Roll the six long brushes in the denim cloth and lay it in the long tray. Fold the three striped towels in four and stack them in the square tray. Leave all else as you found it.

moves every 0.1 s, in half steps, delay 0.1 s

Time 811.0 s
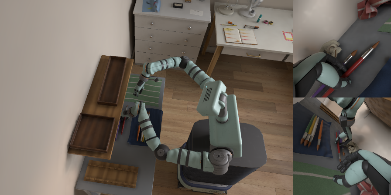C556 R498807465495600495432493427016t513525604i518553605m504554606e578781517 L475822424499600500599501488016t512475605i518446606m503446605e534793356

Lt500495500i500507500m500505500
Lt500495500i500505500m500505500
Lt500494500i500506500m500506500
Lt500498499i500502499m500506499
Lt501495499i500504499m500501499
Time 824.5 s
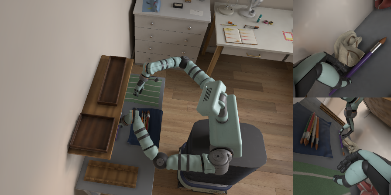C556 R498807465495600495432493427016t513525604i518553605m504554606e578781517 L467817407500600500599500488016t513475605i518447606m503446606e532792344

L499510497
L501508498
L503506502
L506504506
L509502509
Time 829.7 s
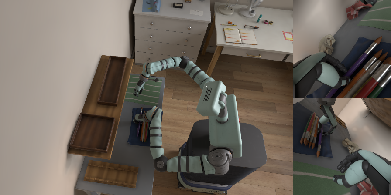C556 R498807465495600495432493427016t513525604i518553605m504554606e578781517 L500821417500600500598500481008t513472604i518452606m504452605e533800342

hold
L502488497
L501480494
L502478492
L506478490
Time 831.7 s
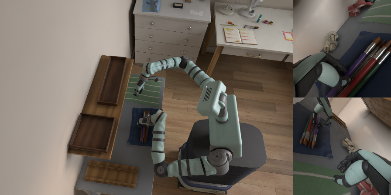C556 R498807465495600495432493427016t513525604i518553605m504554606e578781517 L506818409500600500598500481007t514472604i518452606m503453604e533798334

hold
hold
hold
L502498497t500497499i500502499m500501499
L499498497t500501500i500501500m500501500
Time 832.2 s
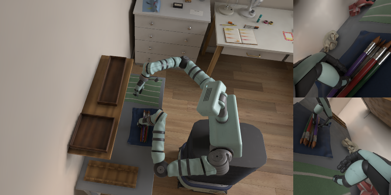C556 R498807465495600495432493427016t513525604i518553605m504554606e578781517 L506819409500600500599500483007t514472604i518452606m503453604e533798334

Li500499500m500499500
L501496498t500501500i500498500m500498500
L501492498
L501488498
L501480498
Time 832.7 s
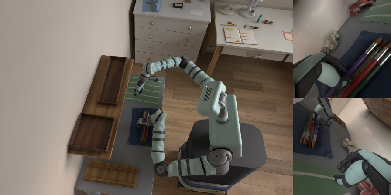C556 R498807465495600495432493427016t513525604i518553605m504554606e578781517 L506818409500600500599500483011t514474604i518450605m503451604e533798334

L502474497t500499500i500498500m500498500
L502480497t499499500m500498501
Lm500498501
hold
Lm500499500
Rt500497500i500503500m500503500 Lt500503500i500497500m500496500
R501496494500498500500t500496500i500505500m500505500 L500496496502506501500t500507500i499494500m500493500
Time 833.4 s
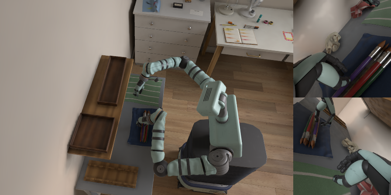C556 R498807465495600495432493427016t513525604i518553605m504554606e578781517 L505815409500600500599500483012t513473604i518448605m503449605e532795334

R500498491500494500500t500496500 L498494492501512503500
R499500486500490500500 L494492485501518503500
R498500483502486501500 L492492482502524501500
R496500477502484501500 L488492480502530501500
R496500475501482498500 L489492478501534503500
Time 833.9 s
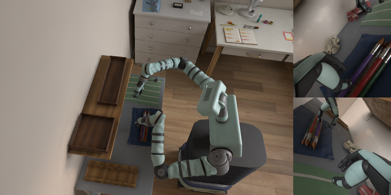C556 R497808463495600495438493422025t513521604i518558605m504558606e576782516 L504814407499600501595501470025t513479604i517442605m503442605e533798330

R497502476501482498500 L488490477500536504500e513528473
R497502476502482501500 L488490477501536503500
R496502475502482501500 L488492477503536504500
R496502475500480500500 L487492479503536504500
R496504477501482498500 L485494478501536503500
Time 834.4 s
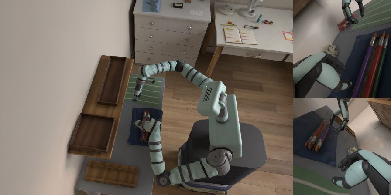C556 R495809456497600495452494413025t513521604i518558605m504558606e570784511 L500812401497600503580504440025t513480604i517442605m503442605e536804322

R496504477501484498500 L485496478499536502500
R496502477502486501500 L487498479498536499500
R497502480502486501500 L486498481498536499500
R496502482502488501500 L486500481498536499500
R496502482503488499500 L486502481497536501500
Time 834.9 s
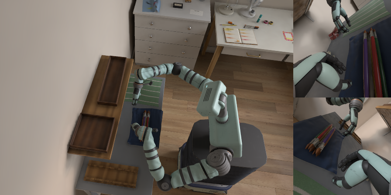C556 R494811450498600496466495406025t513521604i518558605m504558606e564785505 L495812396498600503555504417025t513480604i517442605m503442605e538805318

R496502482503488499500 L486502481497534501500
R496504482502488501500 L486502481497534498500e497500514
R496504482502488501500 L486502481496536500500
R497504480501488498500 L485502482497536501500
R497504480503488499500 L484502480497536501500
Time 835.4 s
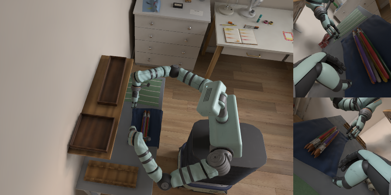C556 R492813446499600497477497403025t513521604i518558605m504558606e560786500 L491814391499600501524501403025t513480604i517442605m503442605e537805320

R496504482502488501500 L486504481496534500500
R497502485502490501500 L488502484497532498500
R499502486502492501500 L490502485498528499500
R499500490500494500500 L491500488497520501500
R499500493500494500500 L496498491497514501500
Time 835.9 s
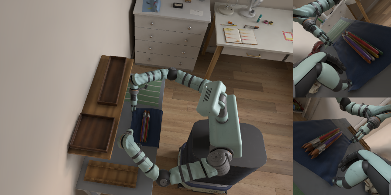C556 R491815441499600499487499401025t513521604i518558605m504558606e556786495 L486815386500600500493500400025t513480604i517442605m503442605e535801323

L500496496
hold
hold
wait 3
L502498501
hold
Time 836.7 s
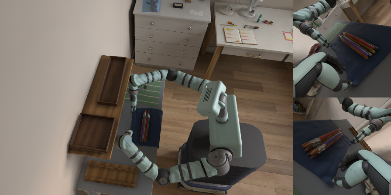C556 R490815440499600499490499401025t513521604i518558605m504558606e555787493 L485815385500600498487498401025t513480604i517442605m503442605e534799325

hold
hold
R503502499 L503502499
R503510499 L503510499
R503514499 L503514499
R503514499 L503514499
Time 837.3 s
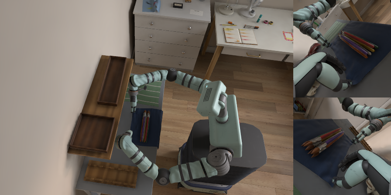C556 R490817440499600499490499401025t513521604i518558605m504558606e556787493 L485818385500600498487498401025t513480604i517442605m503442605e535800325

R503514499 L503514499
R503512499 L503512499
R503506499
L503498499
hold
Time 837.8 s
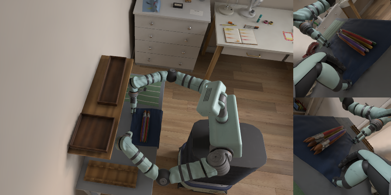C556 R490821440499600499490499401025t513521604i518558605m504558606e556790493 L485821385500600498487498401025t513480604i517442605m503442605e535803325

hold
R503498499 L503498499
R503500499 L503502499
R503502499 L503504499
R503504499 L503504499
L503506499i501500500
Rm499500500
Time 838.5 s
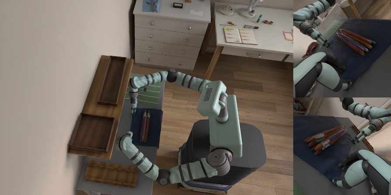C556 R490821440499600499490499401025t512521604i518558605m504558605e556790493 L485822385500600499487499401025t513480604i517442605m503442605e536803325

Li501499500
hold
R502506501t501500501
Li501498501
Lt500500501m500499501
R500506500m500501500
Rt502499500
R501504498t501506500i500495500m500495500 Lt500495500i500504500m500504500
L502506501t500494500m500505500
R502504497i500495500 Lt500494500i500505500
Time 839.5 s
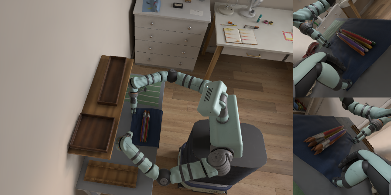C556 R490821440499600499490499401024t512521605i518557605m503558605e556790493 L485822385500600499487499401024t513479605i518443605m503443605e536803325

R500504496t501507500i500495500m500495500 L502504501t500494500i500505500m500505500
R501504494t501507500i500495500m500495500 L501504503t500494499i500505500m500505500
R500502496i500495500m500495500 Lt500493499i500505500m500505500
R500504496t500507499i500495500m500494500 L501506503t500494499i500505500m500505500
R500504496t500507499i500495500m500494500 L501504503i500505500m500505500
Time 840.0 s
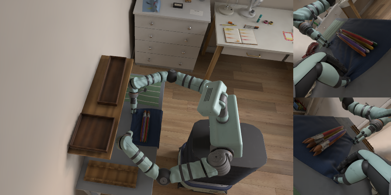C556 R490821439499600499490499401009t512528605i518549605m503550605e556790493 L486822386500600499487498401009t512472605i518450605m504450605e535803325

R500504496t500507500i500494500m500494500 Lt500496500i500505500m500505500
Ri500494500m501494500 Lt500496500i500505500m500505500
Rt500506500i500493499m501494500 Li500506499m500505500
Rt500508499i500495498 Lt500495500i500506499m500506500
Rt501511497i499493498m500496498 Lt500493499i500506498m500501499
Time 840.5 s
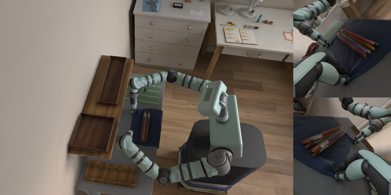C556 R490821439499600499490499401000t512532606i518544606m503543607e555790492 L486821387500600499487499401000t512468605i518456606m503455606e535803326

Rt502517494i499490496m500493496 Lt501494498i499504498m500503498
Rt502521493i498488495m500492496 Lt501487496i498509497m500505498
R502504501 L501506498t502483493i498512495m501508497
hold
Li499512495
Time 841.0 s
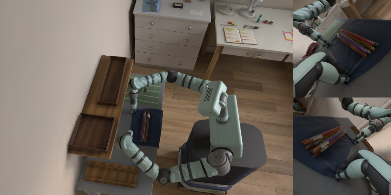C556 R490821438499600499490499401000t510534606i514541605m502542606e555790492 L486821387500600499487499401000t512468605i518457606m504457606e535803326

Lm500506497
hold
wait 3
R500498500501500498500 L499500497
R497494501 L497496496500502500500
R496492503 L497492498502500501500
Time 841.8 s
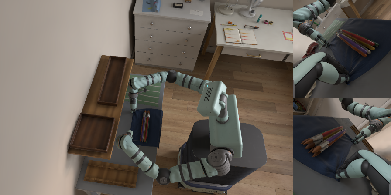C556 R490821438500600499490499401000t510534606i514541605m502541606e555790492 L486821387500600498487498401000t512468605i518457606m503458605e535803326

R497488501501502503500 L496488500503498502500
R496490500499506506500 L496488500504496505500
R495492502497506505500 L494492499504494505500
R496496503
R500498500499500502500 L500498500502500501500
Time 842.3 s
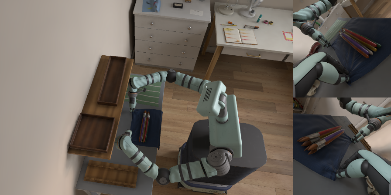C556 R488819439497600498487498401000t510536605i515541605m503539605e555789492 L483820387497600501489501401000t512468605i518457606m503459605e535803326

hold
hold
Rt503500499i503501500m501503500
Rt502500499i504502501m500503500
Rt502500499
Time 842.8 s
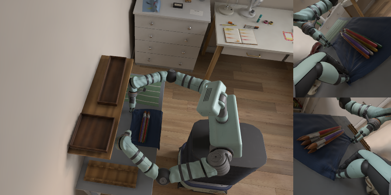C556 R488819439496600498487497401000t511535605i516542605m503541605e555789492 L483820387497600502489502401000t512468605i518457606m503459605e535803326

Rt501503498i501499500
Rt501504499i500497499m500499500
Rt501504499
hold
Rm501499499
hold
hold
hold
Ri499497499
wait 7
Ri500498499
hold
hold
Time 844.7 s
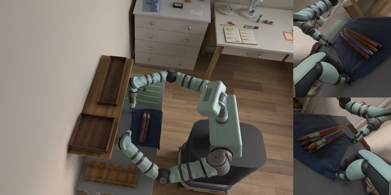C556 R488819439497600498487497401000t512536605i518543606m504542605e555790492 L483820387497600502489502401000t512468605i518457606m503459605e535803326

Rt500504498i500497499
hold
hold
R505498496501498498500
R508498493502496497500t500499500i500501500m500502500
R511498492503494495500t500490501i500509501m500510501
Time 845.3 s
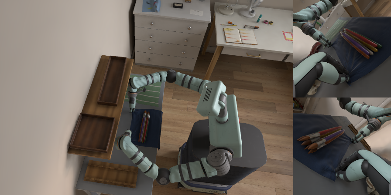C556 R488819439498600498488498401000t512536604i519543606m504542605e555789492 L483820387497600502489501401000t512468605i518457606m503459605e535803326

R510498494503492495500t500484500i500516500m500516501
Rt500485500i500516500m500514500
R504496497i499510500m500509500
Ri499504500
Rt501499500m500502500
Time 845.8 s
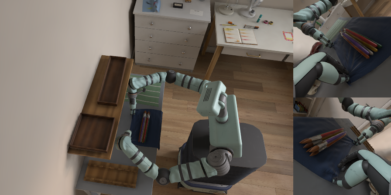C556 R489819438500600499492499400025t512520604i518559606m504558605e554789490 L483820387497600502489502401000t512468605i518457606m503459605e535803326

hold
R503498499
R504502500
R507506499
R507506499
R505506498
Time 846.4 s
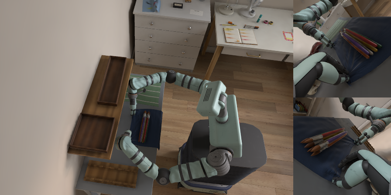C556 R490821438500600499492500400027t513520604i518559606m504559605e554789491 L483820387497600502489502401000t512468605i518457606m503459605e535803326

hold
hold
Ri500500499
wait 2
R502502501
R502504501
Rt500500501i500500501
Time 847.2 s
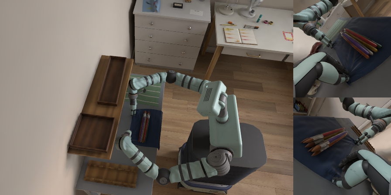C556 R490821437500600499492499400026t513520604i518559605m504559605e555790491 L483820387497600502489502401000t512468605i518457606m503459605e535803326

hold
hold
Rt500499500
R503504499
hold
Ri500501500
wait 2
Rt500505500i500495500m500495500
R502502497
R503504495i500494500
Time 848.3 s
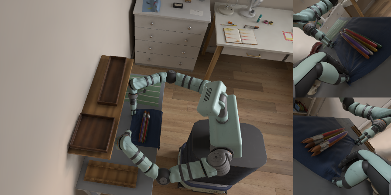C556 R490821437500600499492499400024t513521605i518557606m504557605e555790491 L483820387497600502489502401000t512468605i518457606m503459605e535803326

R501504494t500505500i500494500m500495500
R501504494t500505500i500494500m500495500
R501504494t500505500i500494500m500495500
R503504495t500506500i500493500m500495500
R503504495t500506500i500493500m500495500
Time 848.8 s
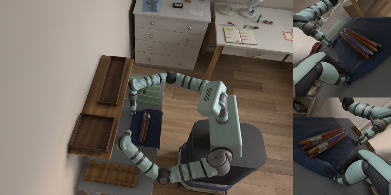C556 R490821435500600499492499400010t512526605i518549606m504550605e554790490 L483820387497600502489502401000t512468605i518457606m503459605e535803326

R502504497t500506500i500493499m500495500
Rt500506500i500493498m500495500
Rt500507500i500494498m500495500
Rt500502499m500494499
Ri500497499m500494499
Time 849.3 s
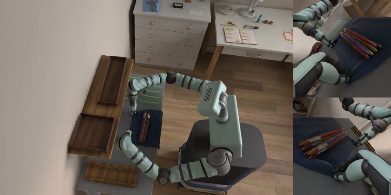C556 R490821435500600500492500400000t512531606i518543606m503543606e554790490 L483820387497600502489502401000t512468605i518457606m503458605e535803326

Rt501510497i499495498m500497498
Rt501516495i499493497m500497498
Rt502521493i498490496m500497497
hold
R500500500501502503500 L500498500
R495494502499506506500m501496498 L497498501501498503500
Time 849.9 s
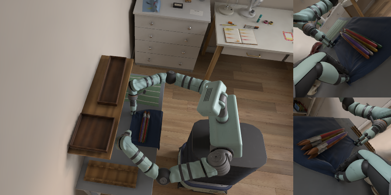C556 R490821435500600500492500400000t512532605i517543606m503541605e554790490 L483820387497600502489502401000t512468605i518457606m503458605e535803326

R491490504498508508500 L492496502501496507500
R487490507499508511500 L489496503502496508500
R484494505499508511500 L486496504504496509500
R481496505499508511500 L485498503504494509500
R481498505499508511500 L482498504504494509500
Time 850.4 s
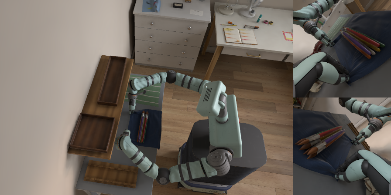C556 R486820436493600499485498401000t511532605i516543606m503542605e555790491 L480820388491600503492503400000t512468605i518457606m503458605e535804326

R481498505499508511500 L482498504504494509500
R481496505499508511500 L483498502504494509500
R481496505499506511500 L485498503504496509500
R481498505499506511500 L484496505502496508500
R483498506499508511500 L482498504502494508500
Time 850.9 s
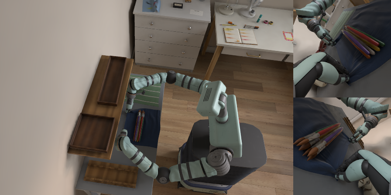C556 R480820437483599498479495402000t511532605i516543606m503542605e555792491 L474820389483598507497506400000t512468605i518457606m503458605e536805328

R483498506500508509500 L482498504504494509500
R484498505500508509500 L486496504504496509500
R489496503 L490496501503496506500
R497496501500502504500 L497498501501498503500
hold
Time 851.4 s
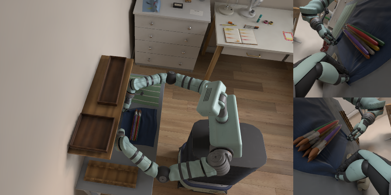C556 R475820439476597499473492404000t511532605i516543606m503542605e555793491 L469820390476597509500509400000t512468605i518457606m503458605e536805329

hold
hold
R509486500498500503500 L508486498503500504500
R515476502496500507500 L515474497505498507500
R522468501497502510500 L522468498506498510500
